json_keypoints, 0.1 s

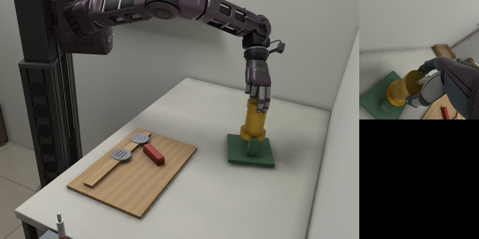R 584 -376 165, 0 0 -100, 3 -100 0, 54, tips 13 6 104, 20 73 106, 5 72 105, -9 35 48, -18 34 44. Base. Camera 335 -1200 569, 4 87 -49, 100 -1 6
{"arm": {"points": [583.2, -376.1, 284.8, 582.4, -339.4, 164.7, 584.7, -413.2, 164.9], "thumb": [13.1, 6.0, 104.4], "index": [19.8, 72.6, 105.6], "middle": [5.2, 72.2, 105.1], "ring": [-8.6, 34.6, 48.2], "little": [-18.0, 33.9, 43.5]}, "base": [0.0, 0.0, 0.000]}

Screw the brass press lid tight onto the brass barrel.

{"arm": {"points": [583.7, -375.9, 285.3, 581.8, -338.3, 165.3, 586.1, -413.7, 165.3], "thumb": [13.1, 3.9, 104.4], "index": [19.9, 74.7, 105.6], "middle": [5.2, 74.3, 105.1], "ring": [-8.3, 34.2, 48.4], "little": [-18.0, 32.9, 43.6]}, "base": [0.1, 0.0, 0.000]}
